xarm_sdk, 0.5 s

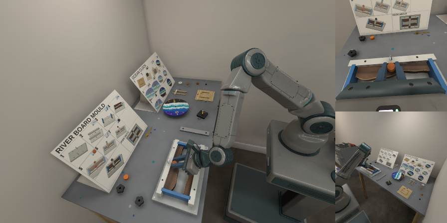R 560 341 68, 80 11 -59, 13 -99 -1, 22. Base. Camera 384 656 704, 38 -65 -66, -90 -43 -9
arm.set_servo_cartesian([560.0, 340.8, 68.3, -179.5, -53.7, 6.9])
arm.set_gripper_position(173)
base.move(0.0, 0.0, 0.0)

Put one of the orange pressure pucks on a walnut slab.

arm.set_servo_cartesian([560.0, 341.2, 55.7, -179.4, -53.7, 6.8])
arm.set_gripper_position(0)
